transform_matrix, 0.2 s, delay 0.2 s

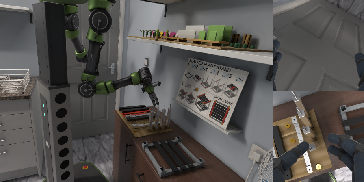R 401 -383 1042, 39 -25 -89, -53 -85 0, 33, tips 0 -25 146, 12 24 147, -12 24 147. L 531 686 1110, 33 34 -88, -94 6 -33, 126, tips 0 75 145, 12 -74 147, -12 -74 147. Base. Camera -440 -1066 1471, 66 68 -32, 73 -67 8
right matrix: 0.752 -0.534 0.388 0.401 -0.472 -0.846 -0.249 -0.383 0.461 0.004 -0.888 1.042; gripper: 0.033; thumb: 0.000 -0.025 0.146; index: 0.012 0.024 0.147; middle: -0.012 0.024 0.147
left matrix: 0.060 -0.941 0.334 0.531 -0.937 0.062 0.343 0.686 -0.344 -0.333 -0.878 1.110; gripper: 0.126; thumb: 0.000 0.075 0.145; index: 0.012 -0.074 0.147; middle: -0.012 -0.074 0.147
base: 0.000 0.000 0.000

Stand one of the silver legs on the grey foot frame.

right matrix: 0.796 -0.343 0.499 0.407 -0.292 -0.939 -0.179 -0.362 0.530 -0.003 -0.848 1.007
left matrix: 0.060 -0.941 0.334 0.531 -0.937 0.063 0.344 0.686 -0.345 -0.334 -0.877 1.110
